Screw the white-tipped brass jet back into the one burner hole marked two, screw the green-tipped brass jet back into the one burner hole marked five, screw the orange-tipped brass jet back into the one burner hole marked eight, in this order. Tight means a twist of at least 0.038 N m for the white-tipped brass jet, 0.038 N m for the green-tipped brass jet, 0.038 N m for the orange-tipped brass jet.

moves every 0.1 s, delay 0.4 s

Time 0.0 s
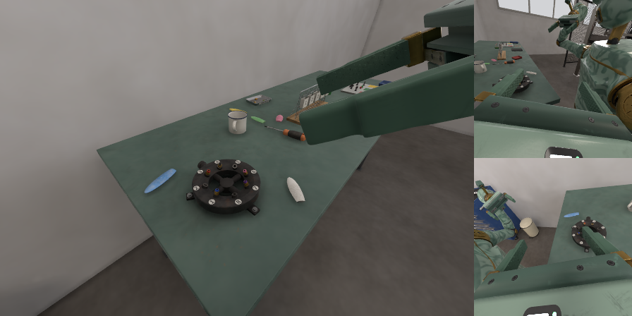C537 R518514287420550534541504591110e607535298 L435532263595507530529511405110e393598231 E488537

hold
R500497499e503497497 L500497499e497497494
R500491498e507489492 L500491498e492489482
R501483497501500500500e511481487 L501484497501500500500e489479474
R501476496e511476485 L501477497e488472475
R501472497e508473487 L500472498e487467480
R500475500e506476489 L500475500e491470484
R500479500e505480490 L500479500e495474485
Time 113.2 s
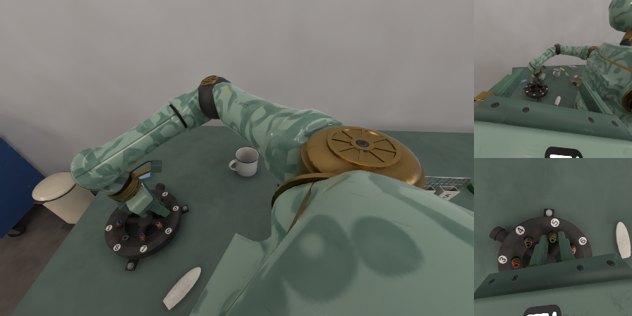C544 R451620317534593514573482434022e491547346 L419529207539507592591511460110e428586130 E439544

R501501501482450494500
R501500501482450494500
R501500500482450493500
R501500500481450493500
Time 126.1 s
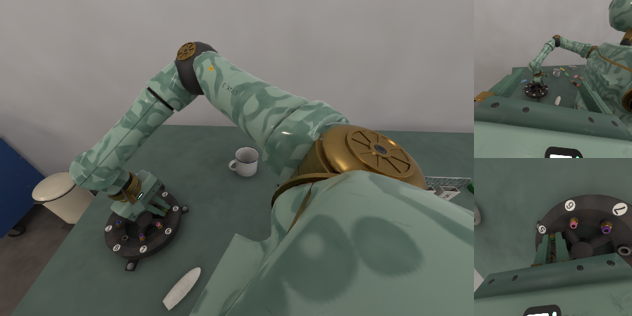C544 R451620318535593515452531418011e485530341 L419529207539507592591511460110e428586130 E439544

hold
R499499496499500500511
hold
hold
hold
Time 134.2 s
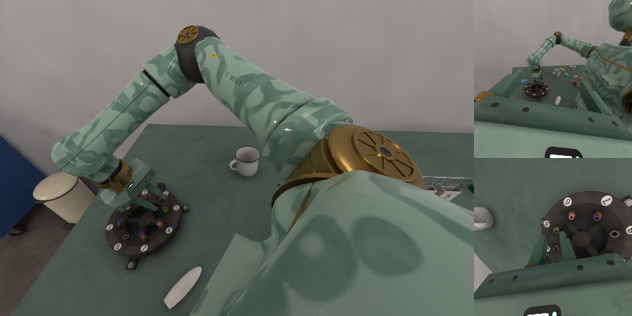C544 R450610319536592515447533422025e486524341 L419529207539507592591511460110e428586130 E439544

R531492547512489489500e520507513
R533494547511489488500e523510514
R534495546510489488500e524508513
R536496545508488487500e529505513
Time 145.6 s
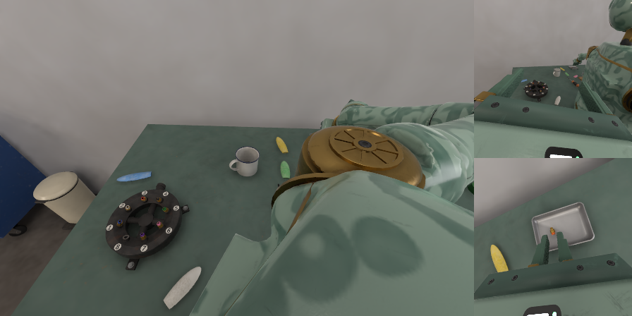C544 R596617400510579561598502481017e606540305 L419529207539507592591511460110e428586130 E439544

R500503504500499500500
R500507509
R500511513500499500500
R501514514
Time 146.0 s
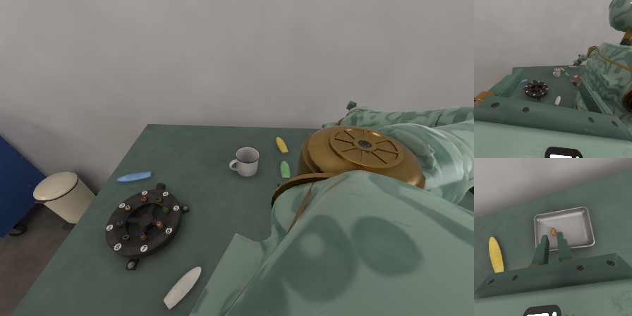C544 R596618400506577564600500490017e607540302 L419529207539507592591511460110e428586130 E439544

R500515511500499500500
R500515508
R500514504
R500512502
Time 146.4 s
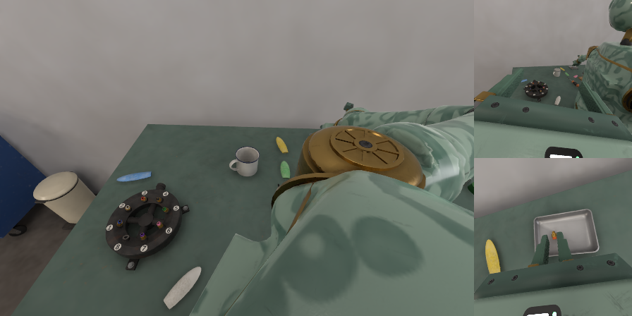C544 R596622404505577564600500492017e606541306 L419529207539507592591511460110e428586130 E439544

R501508500
R500506500
Re500505499
hold
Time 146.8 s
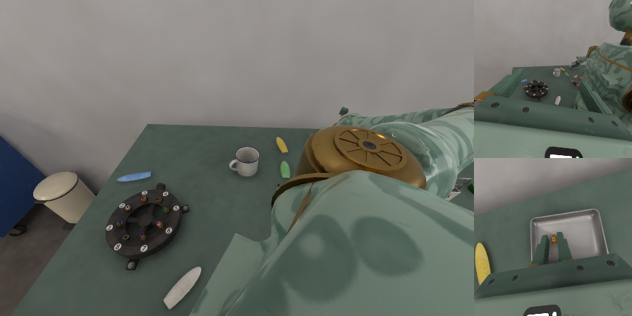C544 R596628407504577564600500493017e603545312 L419529207539507592591511460110e428586130 E439544

hold
R501500500500500500483
hold
hold
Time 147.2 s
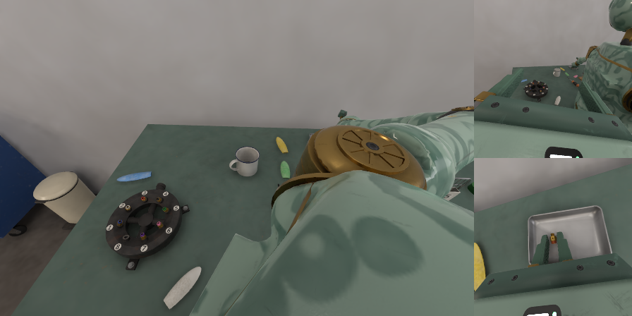C544 R596630407504577564600500493017e603547312 L419529207539507592591511460110e428586130 E439544

R500500500
hold
hold
R500493500
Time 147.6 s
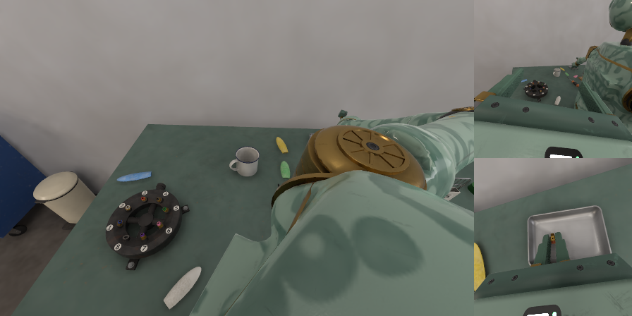C544 R596630407505577564600500493011e603547312 L419530207539507592591511460110e428586130 E439544

R499487500
R497484502
R492482505499499499500e499489503
R481477509499494495500e497487507
R469473511498489490500e495484510
R458472509497486487500e492483515
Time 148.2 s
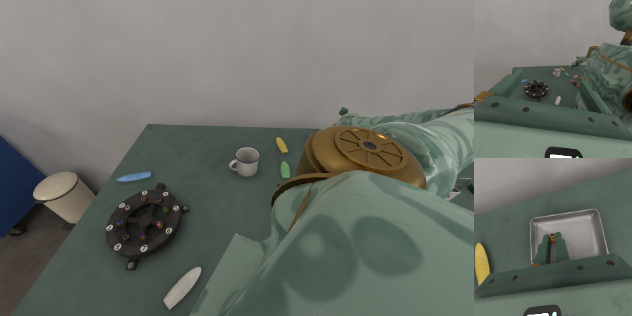C544 R596627407505577564600500493011e603545312 L419529207539507592591511460110e428586130 E439544

R451474507497485486500e490484517
R449477503497484486500e489488518
R447480500497484487500e489490517
R446483496497484487500e487492519
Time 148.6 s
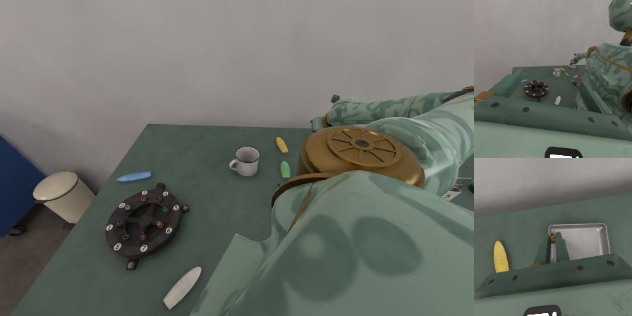C544 R586616411505578563599490504011e602539314 L419529207539507592591511460110e428586130 E439544

R446485493497484486500e485494520
R446486490497484486500e483496521
R446488487496485487500e483500521
R447489484496485487500e480502523
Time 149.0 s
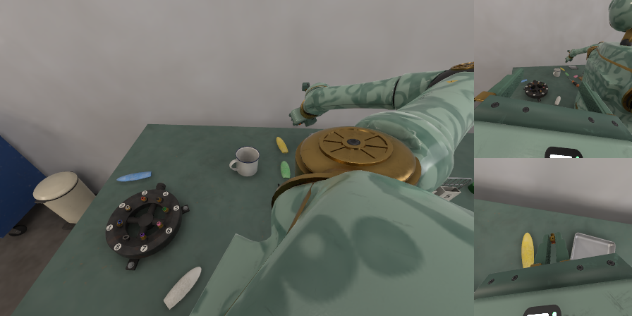C544 R564607412507579561592471527011e598533322 L419529207539507592591511460110e428586130 E439544

R447490482496484487500e479504523
R448492479496484487500e477507523
R449493477496484487500
R450494475496483487500
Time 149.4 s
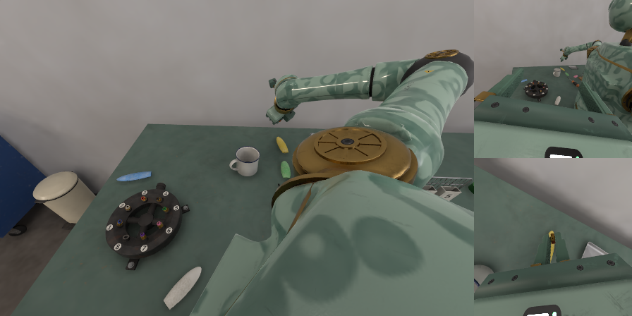C544 R541601407509580559575456549011e591531330 L419529207539507592591511460110e428586130 E439544

R451495473496483487500
R452497471495484487500
R453498470495484488500
R454498468496484488500
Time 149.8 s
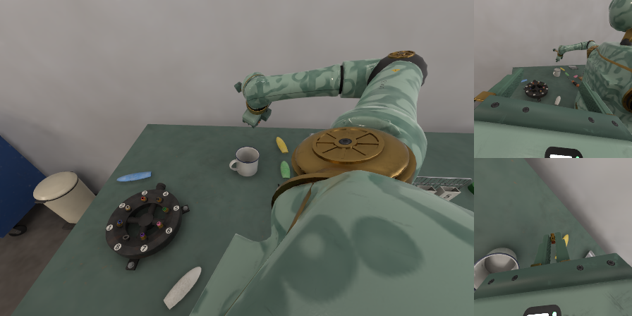C544 R519598398511582557551446567011e581534340 L419529207539507592591511460110e428586130 E439544

R455499466496484488500
R456500464495484488500
R457501463495483488500e449510511
R459501462495483488500
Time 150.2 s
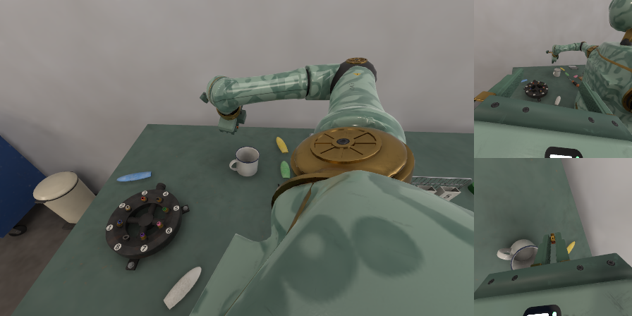C544 R499596385512583554523444580011e566540350 L419529207539507592591511460110e428586130 E439544

R460502461495483488500
R461504459495483488500
R462504458495483489500
R464504457494483489500e446495493
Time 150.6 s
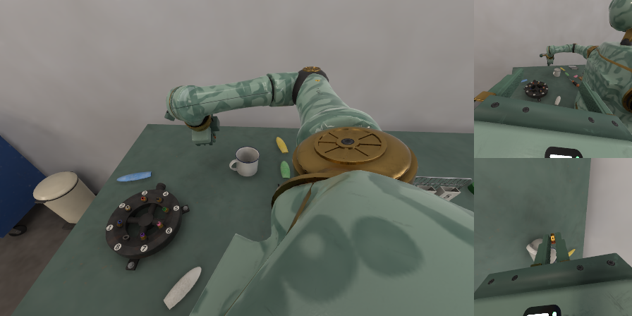C544 R479596370514584553492448585011e546546356 L419529207539507592591511460110e428586130 E439544

R465505456494483489500e446492489
R466506455494483489500e447491485
R467507454494483490500e450494481
R469509454494483490500e452499477
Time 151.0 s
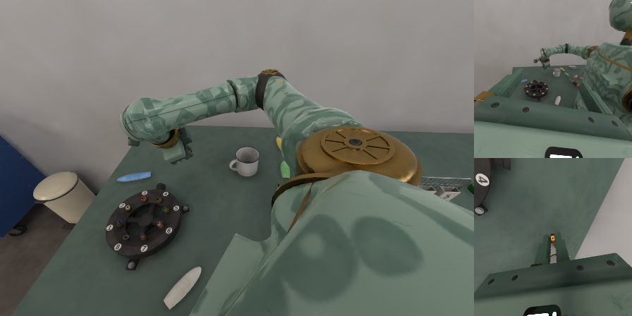C544 R463598352516585550462458583011e523547357 L419530207539507592591511460110e428586130 E439544

R470510453494483490500e455501474
R472512452494482490500e457503471
R474513452494482491500
R479515455494484491500
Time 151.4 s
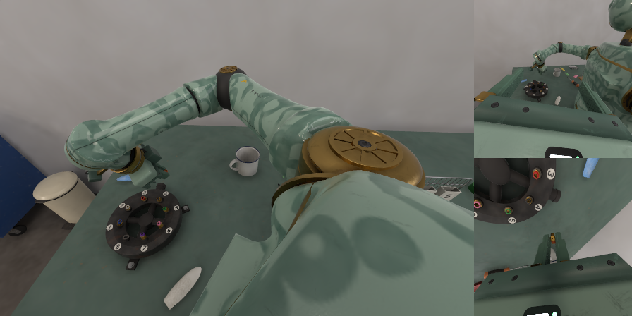C544 R448600333518586548437473573011e500544351 L419529207539507592591511460110e428586130 E439544

R483516460494486492500
R489515471495489494500
R494514481497492497500
R497514489498496499500
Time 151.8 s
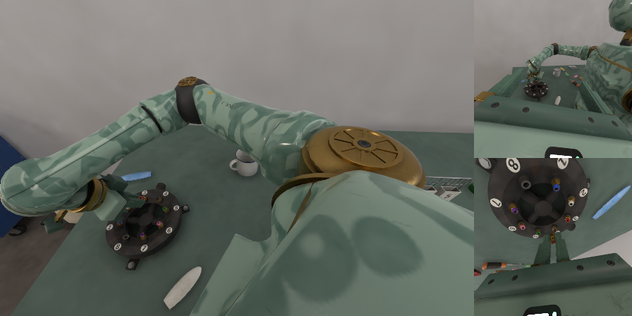C544 R437606313520586546417490555011e481545338 L419529207539507592591511460110e428586130 E439544

R498514494
R499509497
hold
hold
